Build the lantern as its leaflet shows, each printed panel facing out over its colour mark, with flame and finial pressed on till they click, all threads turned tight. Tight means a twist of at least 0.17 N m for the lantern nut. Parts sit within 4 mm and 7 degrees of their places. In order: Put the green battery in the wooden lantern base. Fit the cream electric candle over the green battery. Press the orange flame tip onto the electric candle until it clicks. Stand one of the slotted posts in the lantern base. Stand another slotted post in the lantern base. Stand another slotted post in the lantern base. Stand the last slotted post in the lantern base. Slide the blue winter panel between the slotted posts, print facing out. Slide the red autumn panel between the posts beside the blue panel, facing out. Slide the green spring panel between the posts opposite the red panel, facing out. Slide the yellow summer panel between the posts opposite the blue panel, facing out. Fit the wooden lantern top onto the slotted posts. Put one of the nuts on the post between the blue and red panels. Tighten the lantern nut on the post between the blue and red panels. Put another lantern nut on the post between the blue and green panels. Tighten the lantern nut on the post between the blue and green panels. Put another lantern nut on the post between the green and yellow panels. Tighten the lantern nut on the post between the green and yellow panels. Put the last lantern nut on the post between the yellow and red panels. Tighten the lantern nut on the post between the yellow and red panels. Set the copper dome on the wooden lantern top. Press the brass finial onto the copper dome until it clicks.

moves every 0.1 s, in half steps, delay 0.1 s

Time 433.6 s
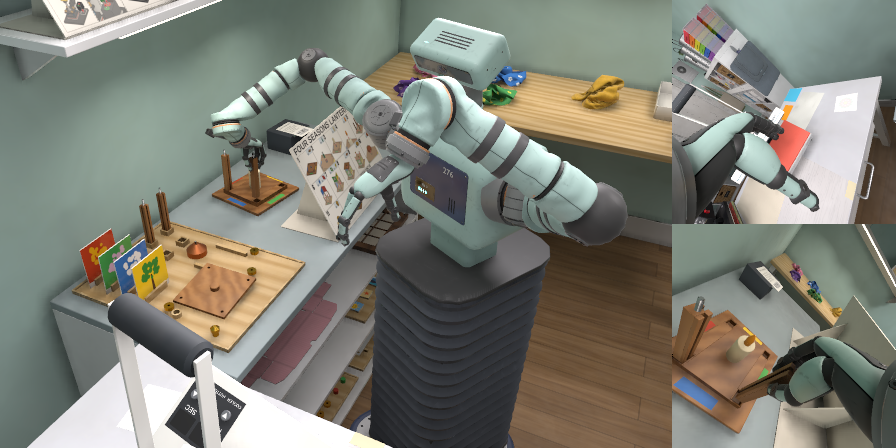C532 R438718669500600500566500575012t513527604i521552605m506553605e485640670 L510627452500600500584500555080t513510603i518411604m503410605e593619448

R503510500
R503506500
R503504500
R503502500
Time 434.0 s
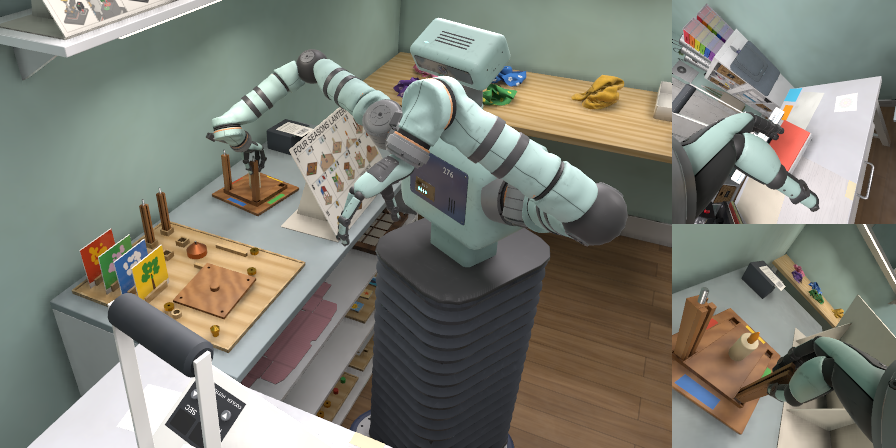C532 R438721669500600501565499576012t513527604i521552605m506553605e484641670 L510627452500600500584500555080t513510603i518411604m503410605e593619448

R503502500
hold
hold
hold
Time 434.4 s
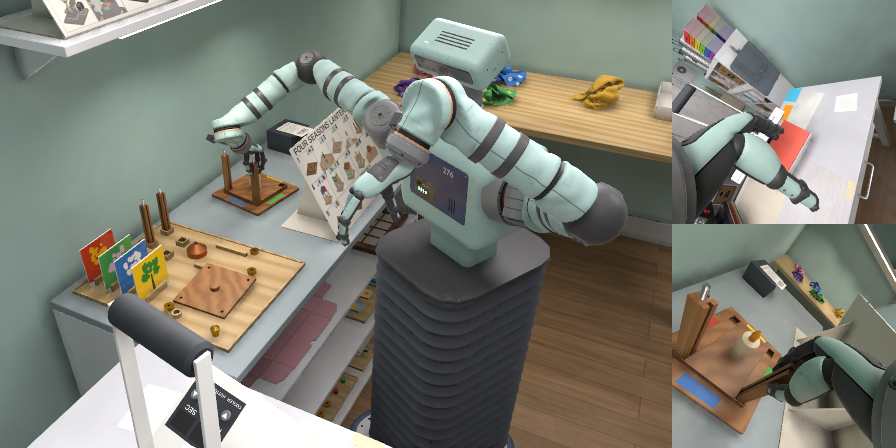C532 R438722669500600501564500576012t513527604i521552605m506553605e484642670 L510627452500600500584500555080t513510603i518411604m503410605e593619448

R503502500
R503510500
R503510500
R503506500t503514495i498492497m499494497
Rt501505499i499497499m500498499
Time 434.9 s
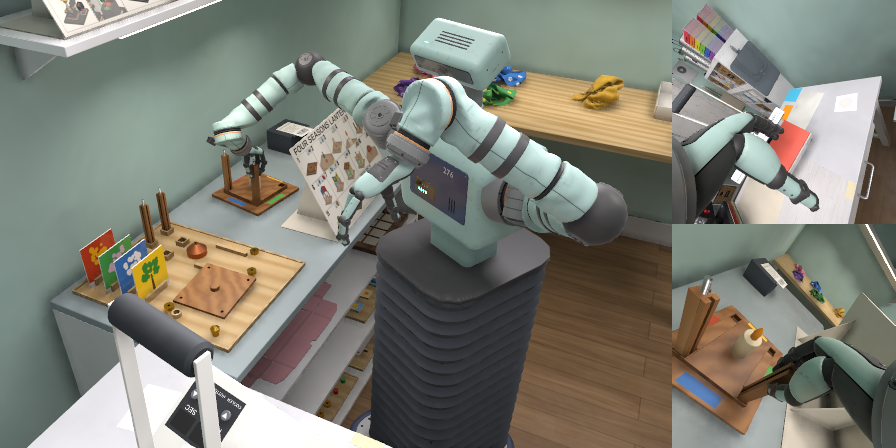C532 R438724669500600501565499576012t513527604i521552605m506553605e483643670 L510627452500600500584500555080t513510603i518411604m503410605e593619448

Rt500499500i500501500m500501500
Rt500499500m500502500
Rt500499500i500502500m500502500
Rt500498500i500502500m500502500
Rt500495500i500505500m500505500
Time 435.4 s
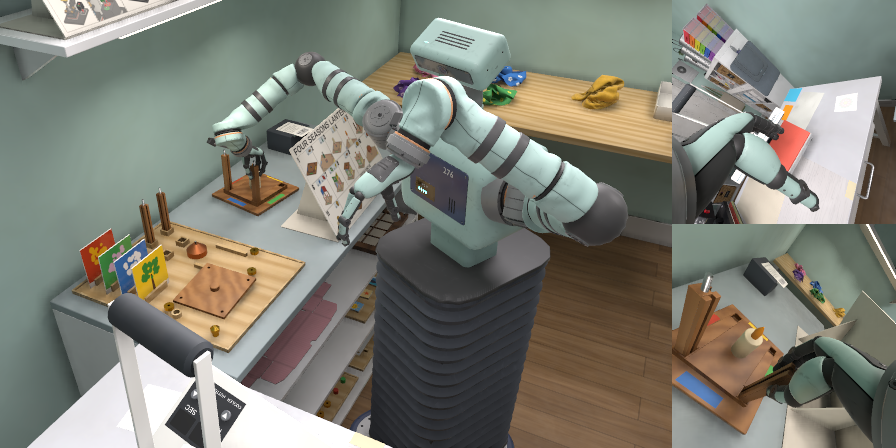C532 R438725669500600501565500576017t513525605i521554605m506555605e483643670 L510627452500600500584500555080t513510603i518411604m503410605e593619448

Rm500503500
hold
hold
Ri499500500
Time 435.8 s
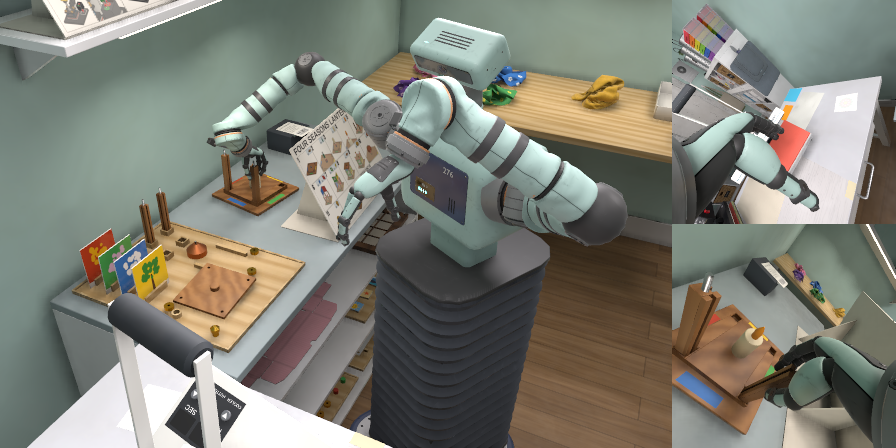C532 R438725669500600501565500576026t513520605i521559605m506558605e483643670 L510627452500600500584500555080t513510603i518411604m503410605e593619448

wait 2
R503466500
R501432498500498500500t500498500i500502500m500502501
R495416496500490500500
R485416493500480500500m500502500
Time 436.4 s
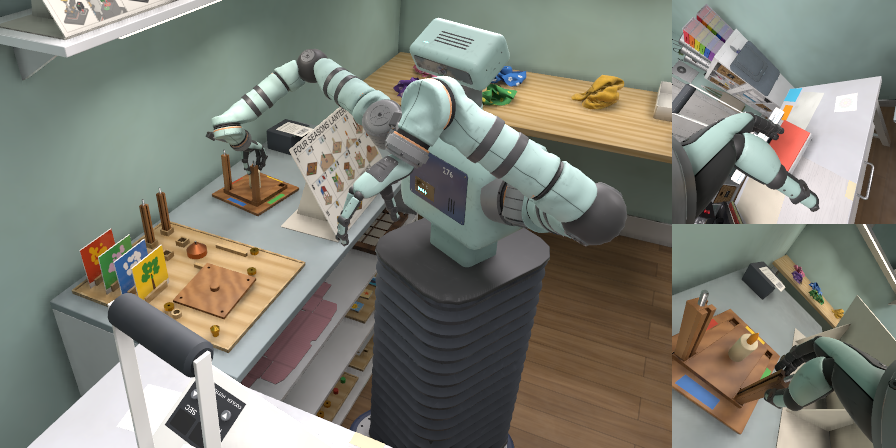C532 R438718669500600501564500577026t513520605i520559605m506559605e485640671 L510627452500600500584500555080t513510603i518411604m503410605e593619448

R465434486500462500500
R446456478500446500500
R431470468500438500500
R423476461500436500500
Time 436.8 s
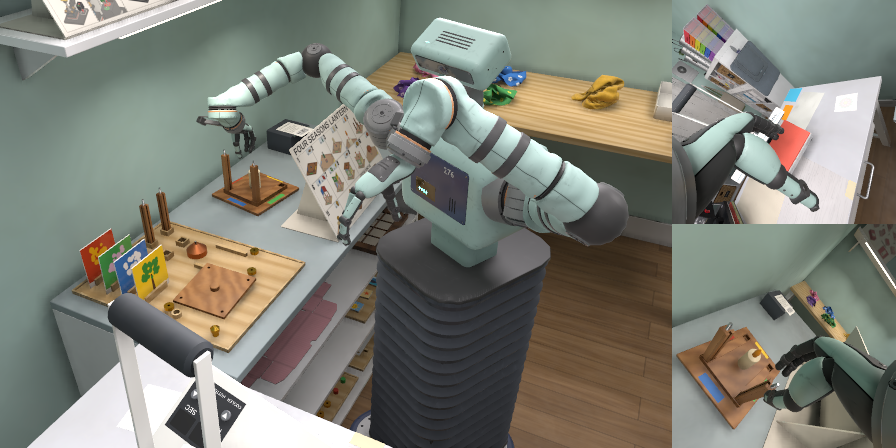C532 R430704666500600500541500591029t513518605i520560605m506561605e486638671 L511627452500600500584500555080t513510603i518411604m503410605e593619448

R418482454500436500500
R415488449499438502500
R416494445500438503500
R419500444500436503500e463516466
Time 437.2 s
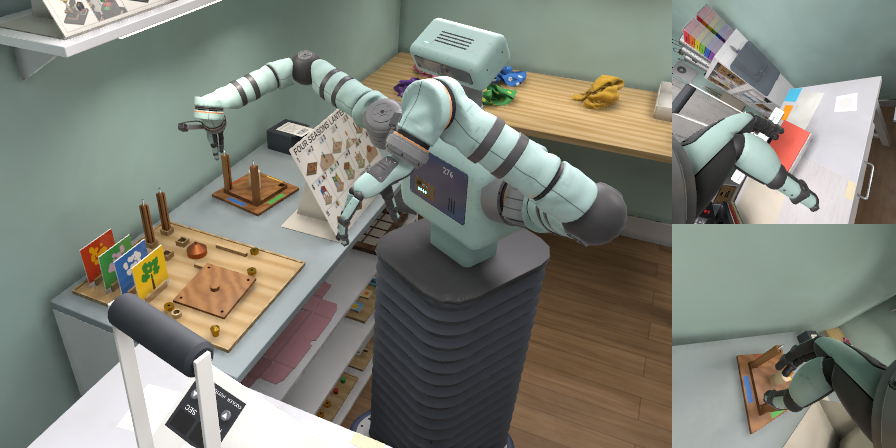C532 R412701657501600500495500600029t513518605i520560605m506561605e479641666 L510627452500600500584500555080t513510603i518411604m503410605e593619448

R420504446500436503500e470516470
R423506445500436503500e470520470
R429508448500436503500e472520471
R433510449497438503500
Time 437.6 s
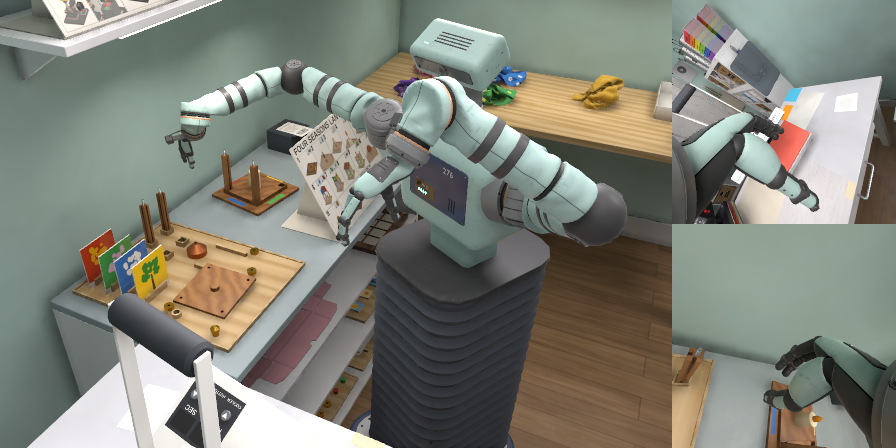C532 R394702645501600501449500586029t513518605i520560605m506561605e472645659 L510627451500600500584500555080t513510603i518411604m503410605e593619448

R438510450497438503500
R444512455497442503500
R461518469499456504500
R479522482500472503500
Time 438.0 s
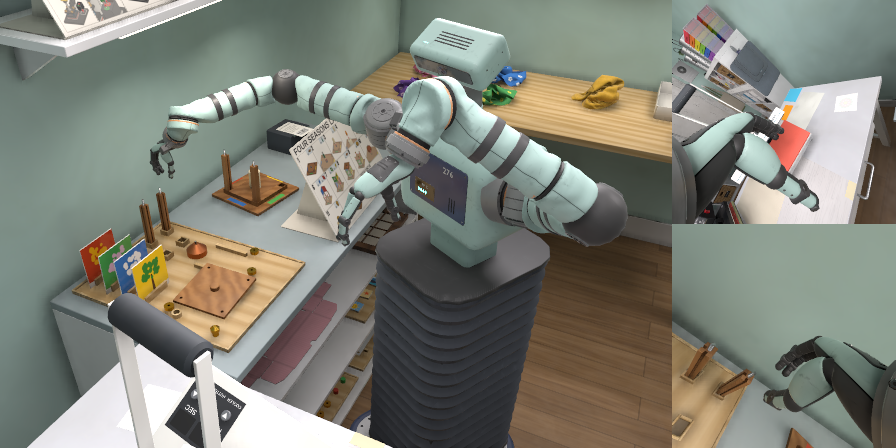C532 R380705634501600500416501555029t513518605i520560605m506561605e467650653 L510627452500600500584500555080t513510603i518411604m503410605e593619448

R492514491
hold
hold
R503496500499500502500
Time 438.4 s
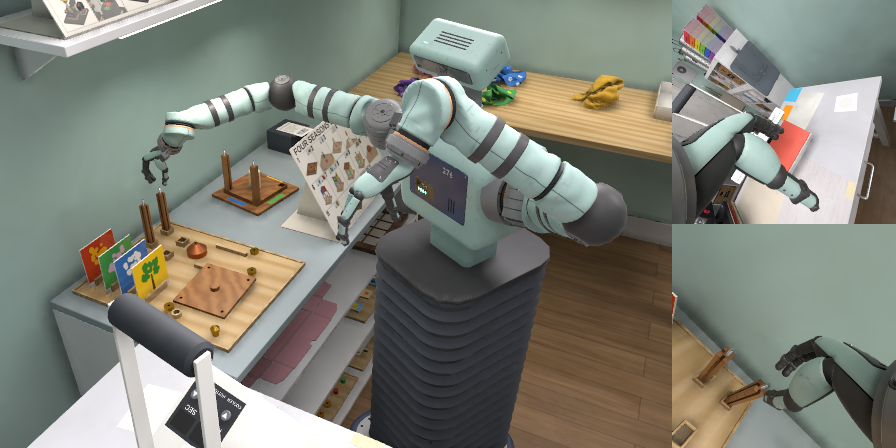C532 R376708632501600500410500544030t513518605i520560605m506561605e466652651 L510627452500600500584500555080t513510603i518411604m503410605e593619448

hold
hold
R503510500500498500500
R503524500500496500500
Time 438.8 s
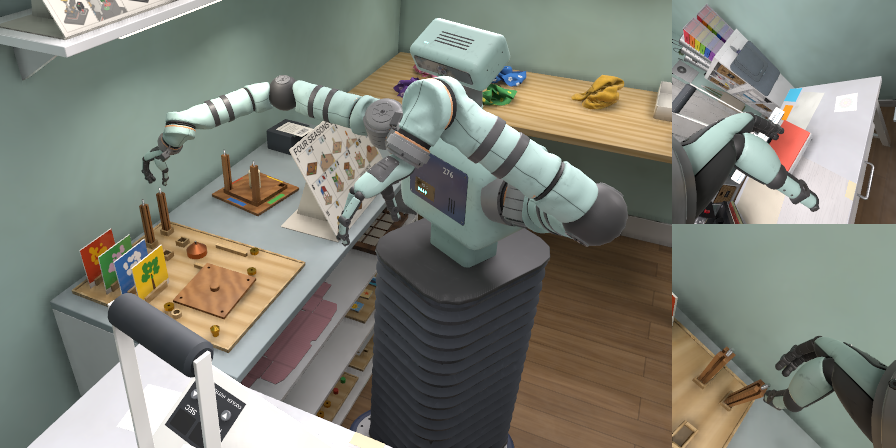C532 R376708632500600500410500544030t513518605i520560605m506561605e466653651 L510627452500600500584500555080t513510603i518411604m503410605e593619448

R503536500
R503542500
R503540500
R503536500
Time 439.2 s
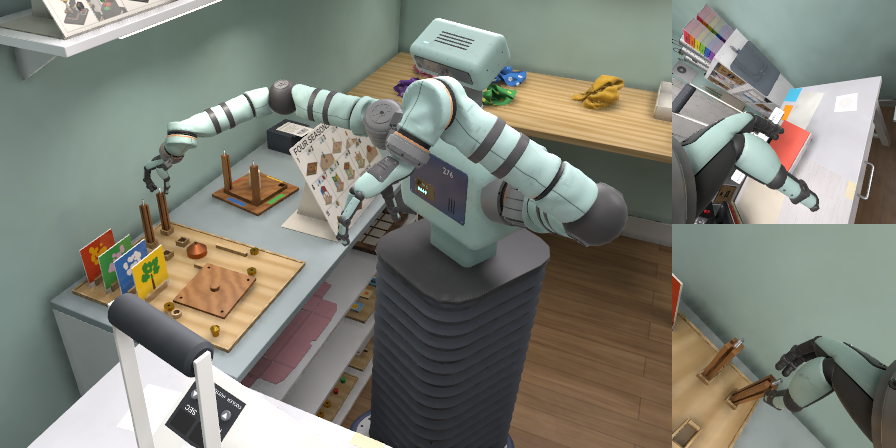C532 R376715632500600500409500542030t513518605i520560605m506561605e465656651 L510627452500600500584500555080t513510603i518411604m503410605e593619448

R504528501
R504522498
R503516500
R503510500t500504500i500497500m500498500
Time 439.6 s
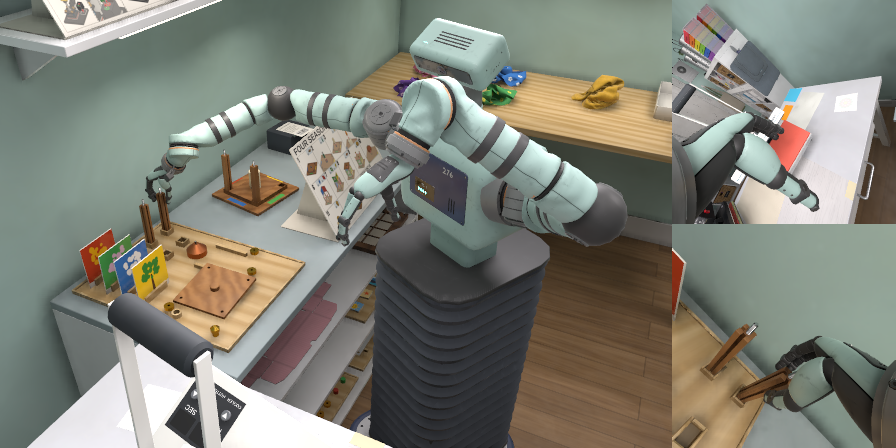C532 R376723632500600500409500542030t513518605i520560605m506561605e465660650 L510627452500600500584500555080t513510603i518411604m503410605e593619448

R503504500t500506500i500495500m500495500
Ri500495500
Rt500505500i500494500m500495500
Rt500504500i500494500m500495500
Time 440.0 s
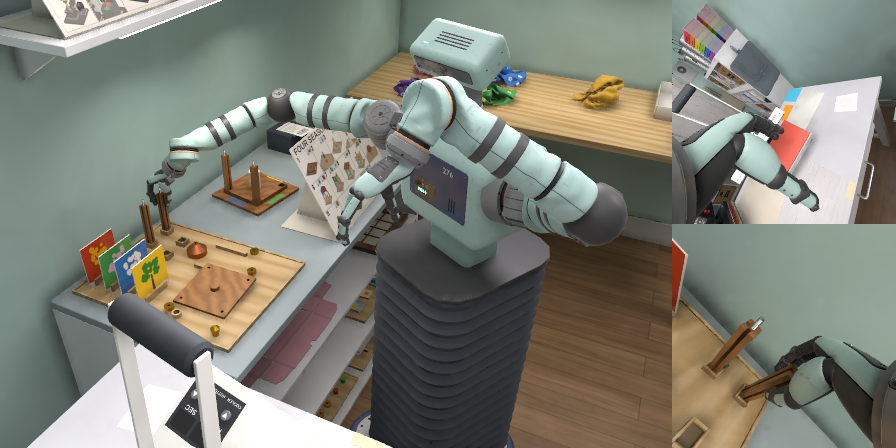C532 R376726632500600500409500542021t513523605i520556605m506557605e465661649 L510627452500600500584500555080t513510603i518411604m503410605e593619448

Rt500504500i500494500m500495500
Rt500500499i500499500m500495500
Rt500502499i500498499m499500500
Rt501510497i499495498m499498498
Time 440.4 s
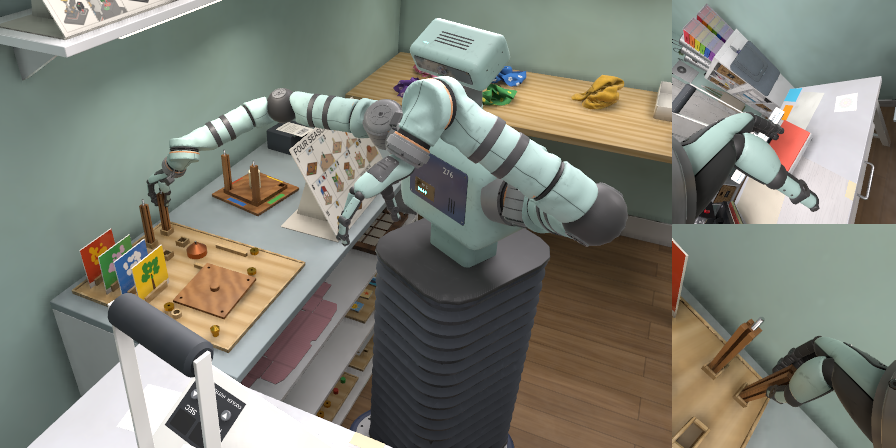C532 R376726632500600500409500542015t513524605i520552606m506552605e465661649 L510627452500600500584500555080t513510603i518411604m503410605e593619448

Rt502518495i499492497m499495497
Rt502521493i498490497m500492497
R503492500m500492497
R503486500
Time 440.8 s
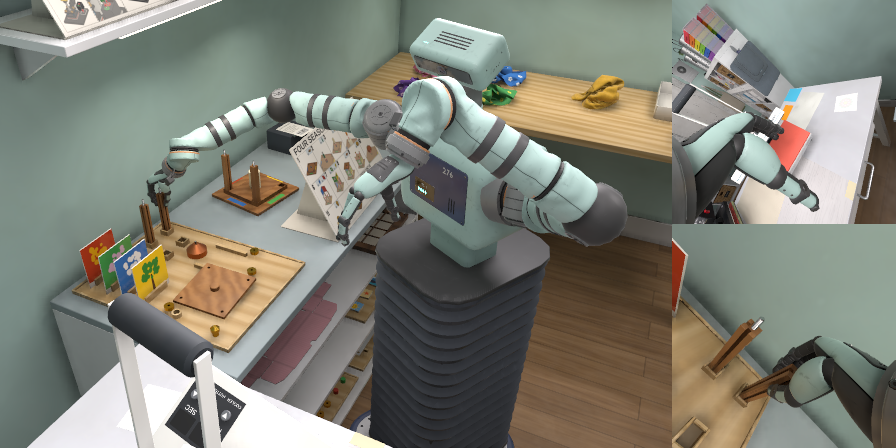C532 R376726632500600500409500542013t513527604i520552605m505552605e465661649 L510627452500600500584500555080t513510603i518411604m503410605e593619448

R504480501i499489496
R504476501t502518494
R503468500
R503464500
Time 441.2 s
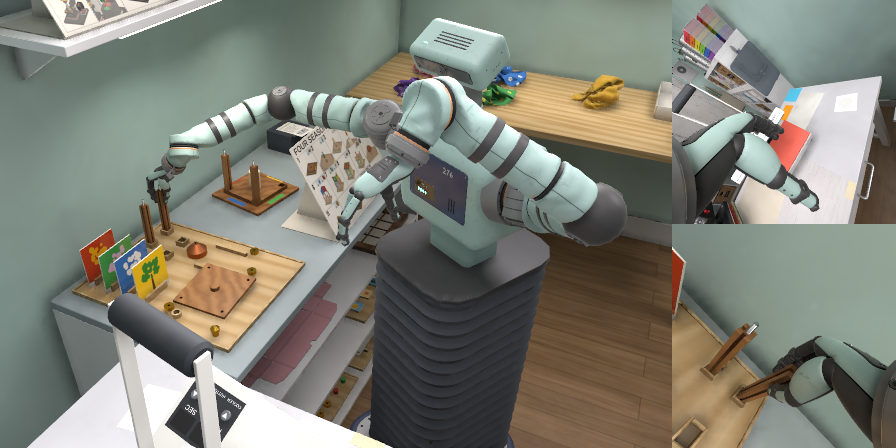C532 R376723632500600500409500542012t512527604i520551605m505552605e465659650 L510627452500600500584500555080t513510603i518411604m503410605e593619448

R503474500
hold
hold
hold
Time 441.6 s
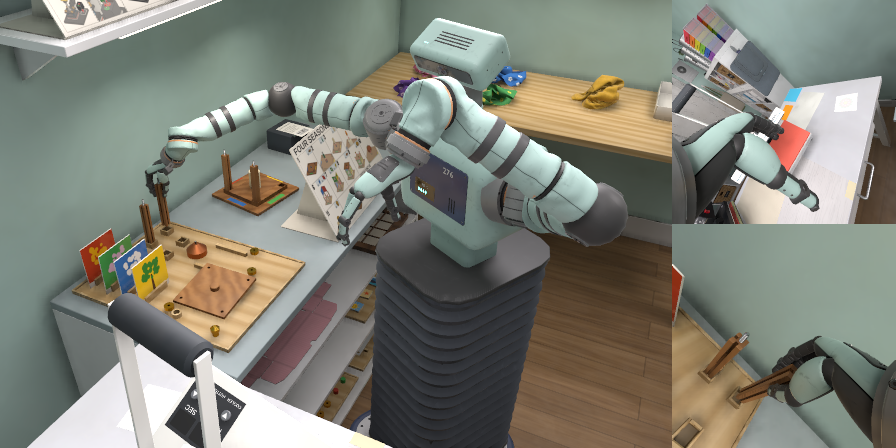C532 R376718632500600500409500542012t512527604i521551605m505552605e465657651 L510627452500600500584500555080t513510603i518411604m503410605e593619448

R527488520500512500500
R552478544500526500500
R570470559500536500500
R581466568500542500500
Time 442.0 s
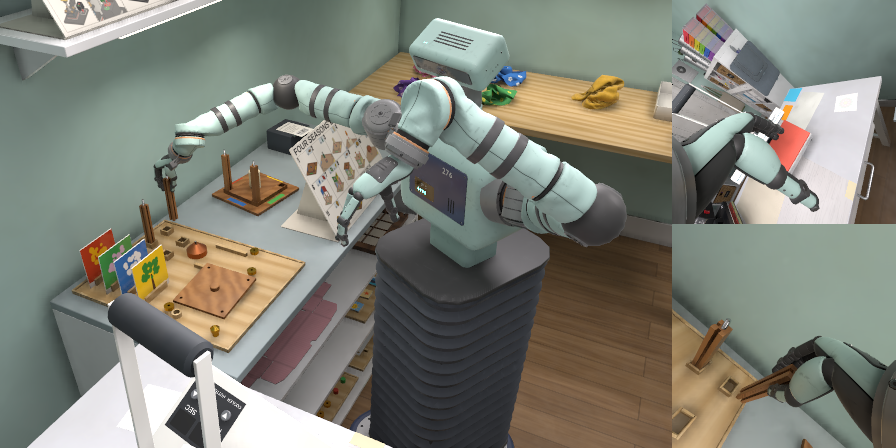C532 R381717636500600500414500551012t512527604i521551605m505552605e468653655 L510627451500600500584500555080t513510603i518411604m503410605e593619448

R584466571500548500500
R587468571500550497500
R588468569500552497500
R590468571500554497500
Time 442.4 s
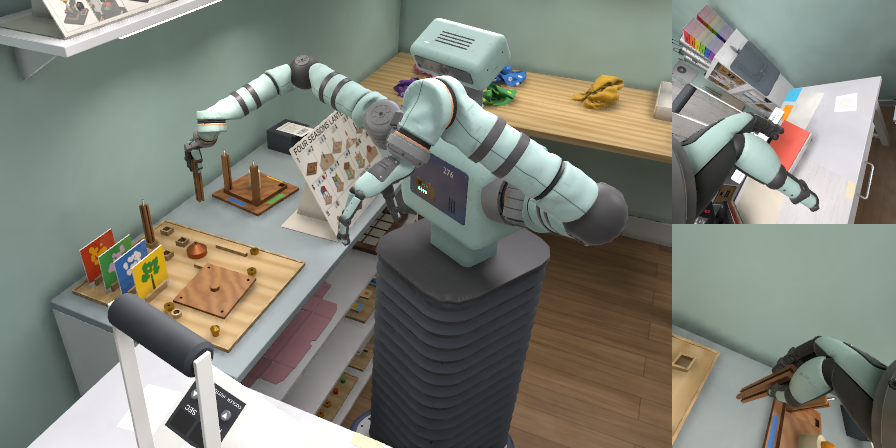C532 R401709654499600500440500580012t512527604i521551605m505552605e479644666 L510627452500600500584500555080t513510603i518411604m503410605e593619448

R591470572500558497500
R592474570500560497500
R594478566501562498500t504519493
R595484564500564497500
